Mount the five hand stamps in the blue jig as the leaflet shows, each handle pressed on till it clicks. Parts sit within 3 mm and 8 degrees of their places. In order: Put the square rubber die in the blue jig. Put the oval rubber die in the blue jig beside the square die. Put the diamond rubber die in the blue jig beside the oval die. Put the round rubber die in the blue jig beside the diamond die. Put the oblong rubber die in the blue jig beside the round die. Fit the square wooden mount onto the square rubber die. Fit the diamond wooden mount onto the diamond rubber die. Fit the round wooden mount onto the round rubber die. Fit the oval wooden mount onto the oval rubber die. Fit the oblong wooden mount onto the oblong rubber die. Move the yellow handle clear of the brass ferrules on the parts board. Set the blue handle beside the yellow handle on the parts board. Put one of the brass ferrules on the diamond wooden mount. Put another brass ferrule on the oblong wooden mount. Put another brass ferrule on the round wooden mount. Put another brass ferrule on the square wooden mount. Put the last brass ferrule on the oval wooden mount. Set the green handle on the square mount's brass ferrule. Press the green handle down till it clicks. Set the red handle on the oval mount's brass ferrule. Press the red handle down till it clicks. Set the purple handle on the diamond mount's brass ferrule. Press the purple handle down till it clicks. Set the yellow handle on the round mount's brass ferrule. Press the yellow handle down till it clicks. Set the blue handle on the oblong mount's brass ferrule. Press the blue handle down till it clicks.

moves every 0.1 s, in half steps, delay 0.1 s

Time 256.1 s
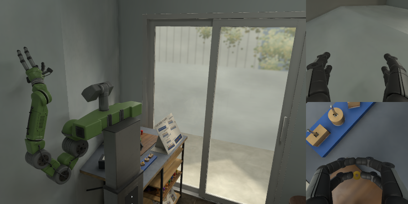C516 R471760745514592463406500465000t518491630i518504630m482515630r482483630e450704693 L342533571459432561517560578126t518574647i518426647m482426647r482574647e359651522

R576478467477442487500
R578472470479442483500
R580470472480444480500
R579470475480444477500
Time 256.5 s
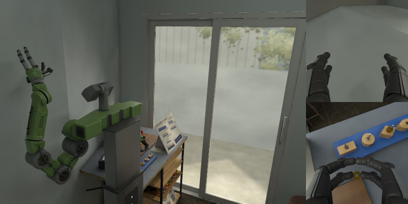C516 R488755738539583461429500429000t518491630i518504630m482515630r482483630e450708688 L342533571459432561517560578126t518574647i518426647m482426647r482574647e359651522

R576472474484444475500
R563478473487450477500t500502499
R545488473492460481500
R526496481495474489500
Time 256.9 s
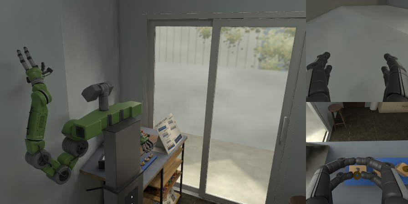C516 R503750733564572472460500408000t518491630i518504630m482515630r482483630e449725679 L342533571459432561517560578126t518574647i518426647m482426647r482574647e359651522

R511500491
R503500498
hold
hold
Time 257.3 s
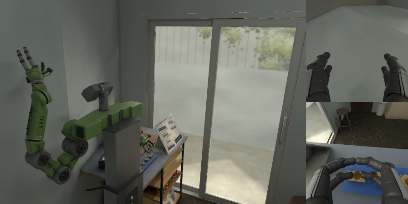C516 R505750731568569476468499405000t518492630i518504630m482515630r482483630e448729674 L342533571459432561517560578126t518574647i518426647m482426647r482574647e359651522

hold
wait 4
R501500502
Rt500501499
hold
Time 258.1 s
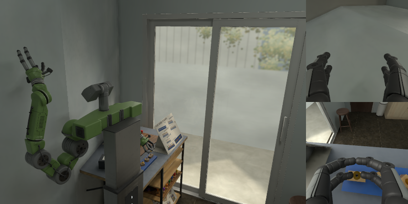C516 R505750731568569476467499405000t518492630i518504630m482515630r482483630e448729674 L342533571459432561517560578126t518574647i518426647m482426647r482574647e359651522

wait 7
R503506501502500499500
R503512501
R503516501
R502518499
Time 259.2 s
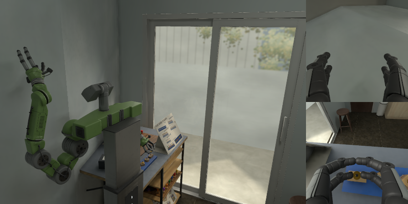C516 R505751732568569477467500405000t518491630i518504630m482515630r482483630e448729674 L342533571459432561517560578126t518574647i518426647m482426647r482574647e359651522

R500520500
R500522500
R500520500
R502518499
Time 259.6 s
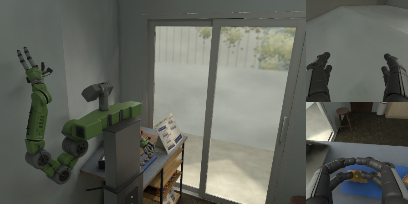C516 R506756732568569476467500405000t518491630i518504630m482515630r482483630e448730673 L342533571459432561517560578126t518574647i518426647m482426647r482574647e359651522

R502512499
hold
hold
R500500500
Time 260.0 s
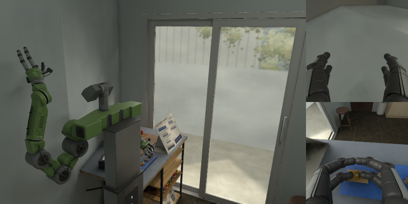C516 R506758732568569477467500405000t518491630i518504630m482515630r482483630e448730673 L342533571459432561517560578126t518574647i518426647m482426647r482574647e359651522

hold
hold
Rt500500499i500500499m500498499r500502499
Rt500494501i500508501m500502500r500499500
Rt500488501i500516501m500506500r500495500
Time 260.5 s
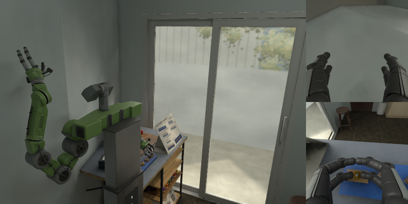C516 R506758732568569477467500405000t518491630i518505630m482515630r482483630e448730673 L342533571459432561517560578126t518574647i518426647m482426647r482574647e359651522

Rt500487502i500517501m500507501r500494501
Rm500507500
Rt500496500m500505501
Rt500500499i500502500m500504501
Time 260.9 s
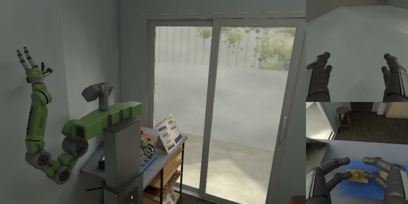C516 R506758732568569477467500405028t518477631i518522631m482522630r482478630e448730673 L342533571459432561517560578126t518574647i518426647m482426647r482574647e359651522

hold
hold
Rr500499500
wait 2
R500470500501502502500r500499500
R496442505503506505500m500501501
R486444519507524514500m500499500
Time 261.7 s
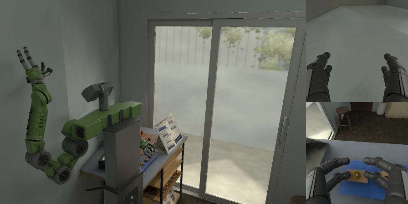C516 R505756732568570476467500406029t518478630i518523631m482524631r482477631e448730673 L342533571459432561517560578126t518574647i518426647m482426647r482574647e359651522

R475466531512542526500r500501500
R470480539516550528500m500498499
R469488540519552528500
R464492536523552528500
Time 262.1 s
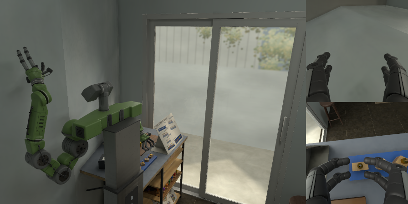C516 R500748737550580468445501417029t518478630i518523631m482523631r482477631e451717685 L342533571459432561517560578126t518574647i518426647m482426647r482574647e359651522

R463492534525552527500
R462494537527554523500
R463494539529554519500
R463496541526556514500
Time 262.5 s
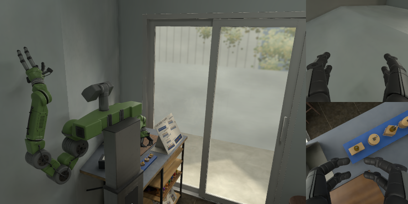C516 R491747745521593469417501444029t518478630i518523631m482523630r482478631e456699692 L342533571459432561517560578126t518574647i518426647m482426647r482574647e359651522

R461496542524558511500
R463498546519560507500
R466498546515560505500
R467500545510562501500
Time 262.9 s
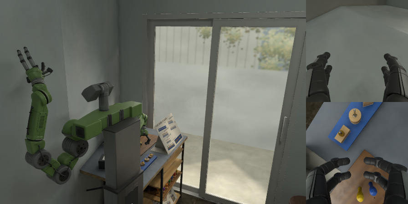C516 R482747755504598480401501484029t518478630i518523631m482523630r482478631e457694694 L342533571459432561517560578126t518574647i518426647m482426647r482574647e359651522

R467500545507562500500
R470502549503562501500e501488535
R472502549499562503500
R474502548497564502500
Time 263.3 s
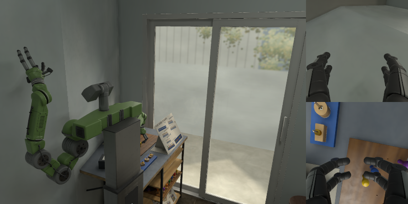C516 R475747765496599485404500530029t518478630i518523631m482523630r482478631e457690701 L342533571459432561517560578126t518574647i518426647m482426647r482574647e359651522

R477500549495564503500
R480502549494562506500
R481502548494562509500
R484502549493562512500
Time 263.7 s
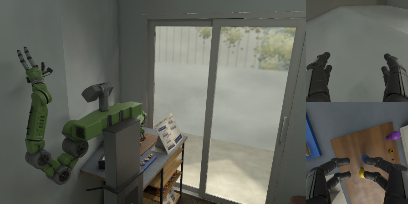C516 R470748776486598484428501570029t518478630i518523631m482523630r482478631e459683711 L342533572459432561517560578126t518574647i518426647m482426647r482574647e359651522

R486502548494560513500
R489504548497560517500
R490504547498560518500
R491504549498560518500
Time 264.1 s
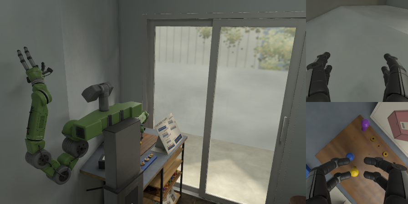C516 R466749787471595489466501594029t518478630i518523631m482523630r482478631e463678720 L342533572459432561517560578126t518574647i518426647m482426647r482574647e359651522

R493504548500560519500
R495504547503560519500
R495504547506560520500
R496504545509560521500
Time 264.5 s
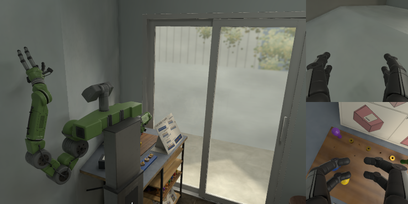C516 R463750798456590503509501600029t518478630i518523631m482523630r482478631e467677724 L342533572459432561517560578126t518574647i518426647m482426647r482574647e359651522

R496506545509560521500
R498506544510560519500
R500506543514560517500
R499506542517560515500
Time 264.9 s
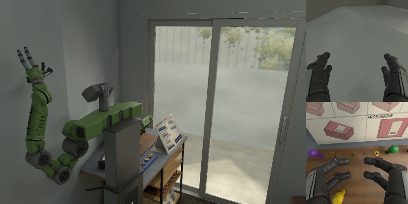C516 R462751808450582528551501586029t518478630i518523631m482523630r482478631e468682720 L342532572459432561517560578126t518574647i518426647m482426647r482574647e359651522

R497504540517560515500
R497504540518562512500
R497506540521562510500
R496506538522560507500
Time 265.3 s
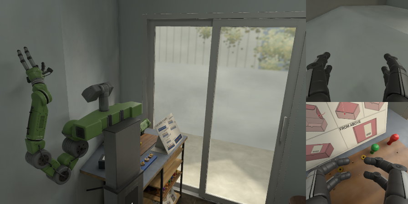C516 R462752819461573557583501555029t518478630i518523631m482523630r482478631e463691711 L342533572459432561517560578126t518574647i518426647m482426647r482574647e359651522

R498506537520560506500
R498506537521560503500
R495510537522558500500
R493510533518550498500
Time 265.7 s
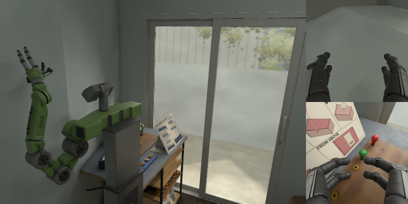C516 R462753828488562577599501515029t518478630i518523631m482523630r482478631e455698706 L342533571459432561517560578126t518574647i518426647m482426647r482574647e359651522

R491510530513538498500
R493506519508522497500
hold
hold
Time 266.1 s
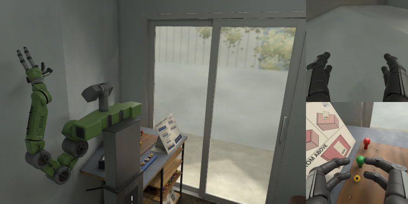C516 R461755834511555583599501487029t518478630i518523631m482523630r482478631e448697709 L341533572459432561517560578126t518574647i518426647m482426647r482574647e359651522

R502496496502500499500
hold
hold
hold
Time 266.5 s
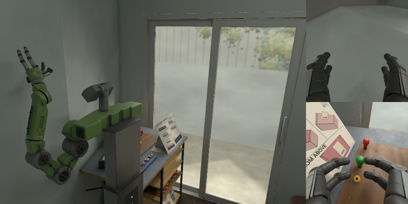C516 R461755834512554583599500486029t518478630i518523631m482523630r482478631e448697709 L342533571459432561517560578126t518574647i518426647m482426647r482574647e359651522

R499518498
R499536498
R499542498
R499534498
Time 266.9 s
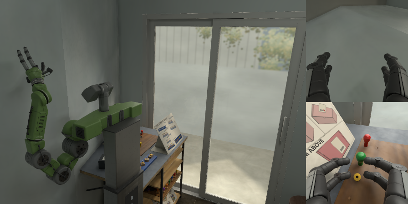C516 R461760834512554583599500486029t518478630i518523631m482523630r482478631e448699710 L342533571459432561517560578126t518574647i518426647m482426647r482574647e359651522

R501522497
hold
hold
hold
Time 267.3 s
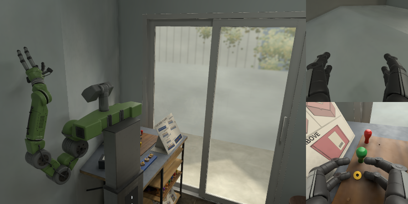C516 R461764834512554583599500486029t518478630i518523631m482522630r482478631e448701711 L342533572459432561517560578126t518574647i518426647m482426647r482574647e359651522

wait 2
Rr500499500
Rt500502500i500497500m500498500r500503500
Rt500504500i500495500m500495500r500505500
Rt500504500i500495500
Rt500503500i500495500m500495500r500505500
Rt500503501i500495500m500495501r500505500
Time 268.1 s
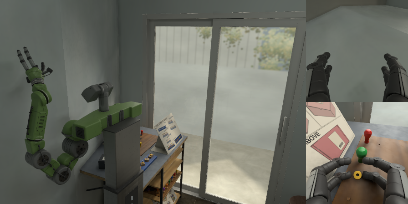C516 R461764834512554583599500486021t518481630i518519631m482519630r482480631e448701711 L342533571459432561517560578126t518574647i518426647m482426647r482574647e359651522

Rt500502500i500495499m500495500r500506499
Rt500503500i500495500m500495500r500506500
Rt500504500i500495500m500498500r500503500
Ri500495500m500500499r500500499
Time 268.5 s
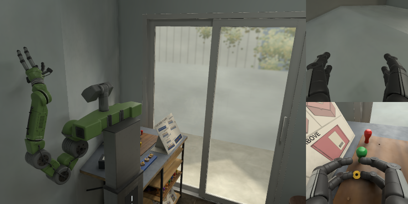C516 R461764834512554583599500486013t518484631i518513630m482514631r482483631e448701711 L342533571459432561517560578126t518574647i518426647m482426647r482574647e359651522

Rt500504500i500495500m500500499r500500499
Rt500504499i500495500
Rt500504500i500495500
Rt500504500
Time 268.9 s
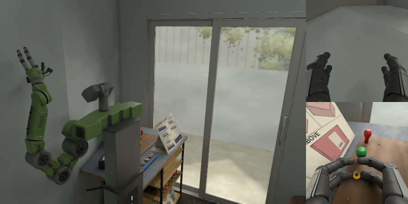C516 R461764834512554583599500486002t518489631i518507631m482515630r482483631e448701711 L342533571459432561517560578126t518574647i518426647m482426647r482574647e359651522

Rt500503500
Rt500504500
Rt500500499i500498499m500499500
Rt500501498i500496497m500497498r500504498
Rm500497499
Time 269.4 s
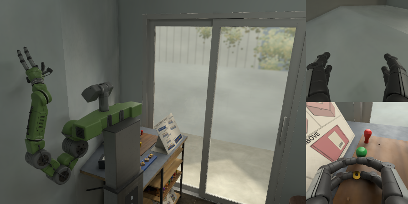C516 R461764834512554583599500486000t518492631i518506631m482515630r482483631e448701711 L342533571459432561517560578126t518574647i518426647m482426647r482574647e359651522

Ri500495498m500496499
Ri500496498r500504499
Rt500502499m500497499
hold
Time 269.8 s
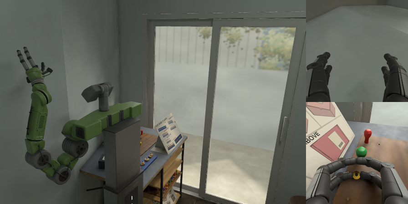C516 R461764834512554583599500486000t518492630i518504631m482514630r482483630e448701711 L342533571459432561517560578126t518574647i518426647m482426647r482574647e359651522

hold
hold
hold
hold
Rt500502499i500497498
Rt500501499
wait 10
Ri500498499
hold
Rt500501499
Ri500498498
hold
hold
Ri500498499
hold
hold
hold
hold
hold
hold
hold
R502496499 L502496496
R502488499e500488500 L502486496e500488500
R502474499e500474500 L503474498e500476500
R500456500e500462500 L503462498e498464501
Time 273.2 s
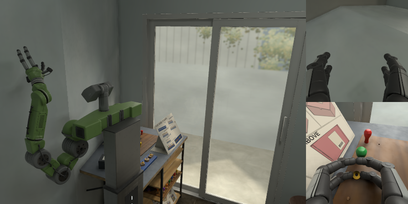C516 R461764834512555583599500486000t518491630i518504630m482514630r482484630e448700711 L342531571459432561517560578126t518574647i518426647m482426647r482574647e360650522

R501446497e501456497 L502452496e498452501
R501442497e501452497 L501446494e500446500
R502446499e500452500 L501448494e500450500
R502452499e500454500 L501454494e500456500
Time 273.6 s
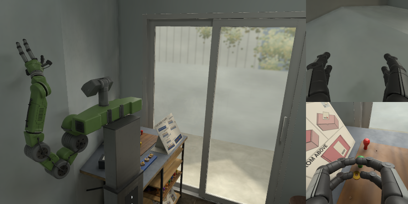C516 R461754834512554583599500486000t518491630i518504630m482514630r482484631e448691711 L342521572459432561517560578126t518574647i518426647m482426647r482574647e359640522

R502456499e500456500 L502458496e500458500
R501456497e500458500 L502458496e500460500
R501456497i500497499e500458500 L502458496e500458500
R502456499e500458500 L502458496e498460501
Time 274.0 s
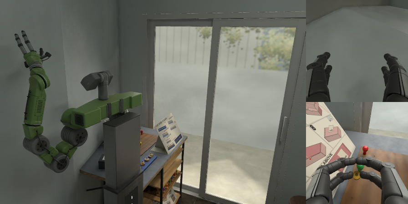C516 R461744834512554583599500486000t518491630i518504630m482514630r482484631e448681711 L342512572459432561517560578126t518574647i518426647m482426647r482574647e360630522

R502458499e501460502 L502460496e498462501
R502458499e500460500 L502460496e500460500
R501458497e500460500 L502460496e500462500
R501458497e500460500 L502460496e500462500
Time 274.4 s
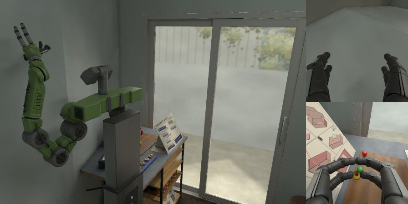C516 R461735834512554583599500486000t518491630i518504630m482514630r482484631e448673711 L342503572459432561517560578126t518574647i518426647m482426647r482574647e359621522

R501460497e500460500 L502462496e500464500
R501468497e499464503 L502470496e500472500
R502482499e499474506 L502484496e500484500
Re499490503
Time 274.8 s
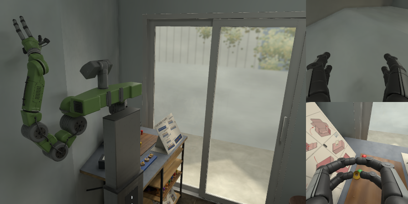C516 R461727834512554583599500486000t518491630i518504630m482514630r482484631e448664711 L342496572459432561517560578126t518574647i518426647m482426647r482574647e359614522

hold
hold
hold
L501498494
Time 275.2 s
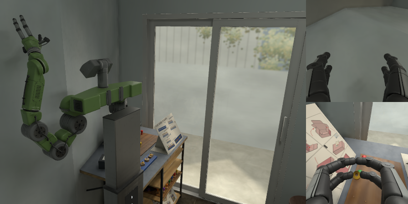C516 R461727834512554583599500486000t518491630i518504630m482514630r482484631e448663711 L342495572459432561517560578126t518574647i518426647m482426647r482574647e359613522

R500498488498492501500
R498500475494480502500e513508477
R495506460491464501500
R492514448490448499500
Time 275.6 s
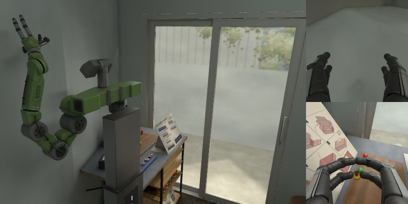C516 R460728831504557582600500496000t518491630i518504630m482514630r482484630e449663709 L341495572459432561517560578126t518574647i518426647m482426647r482574647e359613522

R489518440489440498500
R487520437489436498500i500498498
R486522435489434498500
R486524435488434496500
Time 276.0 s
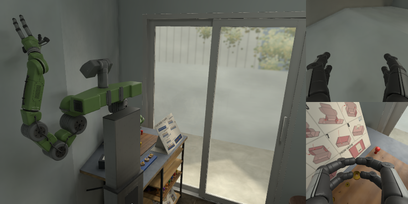C516 R457732818472564572593499537000t518491630i518504630m482514630r482484630e455670702 L342495571459432561517560578126t518574647i518426647m482426647r482574647e359613522

R488524434488434493500i500498499
R488526431488434493500
R490526430489436490500
R490524430491436489500
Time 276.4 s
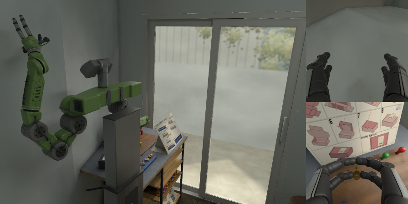C516 R453738804447570547566499575000t518491630i518504630m482514630r482484630e462669705 L342495572459432561517560578126t518574647i518426647m482426647r482574647e359613522

R491524427492436488500
R493522428493436490500
R495520427493434490500
R499520426496434491500
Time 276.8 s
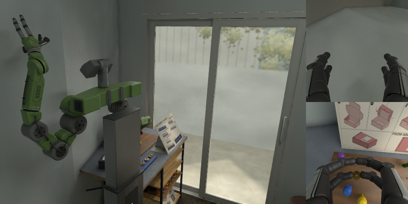C516 R451744788438576517526499597000t518491630i518504630m482514630r482484630e465666710 L342495571459432561517560578126t518574647i518426647m482426647r482574647e359613522

R502520427499434491500
R507518426497434492500
R509516427498434494500
R514514426499434496500
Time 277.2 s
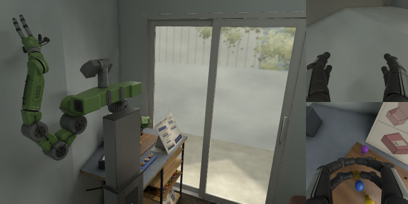C516 R452748773441580488478499598000t518491630i518504630m482514630r482484630e466664715 L342495572459432561517560578126t518574647i518426647m482426647r482574647e359613522

R518512429499436498500
R521510429499434498500
R524508431497434499500
R530508433496434501500
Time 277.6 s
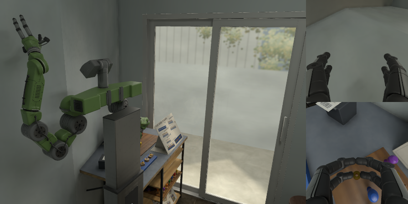C516 R456751757454581463436499577000t518491630i518504630m482514630r482484630e464664716 L342495572459432561517560578126t518574647i518426647m482426647r482574647e359613522

R534504435494436502500
R537502435492436503500
R540500438491434501500
R544498440489434502500
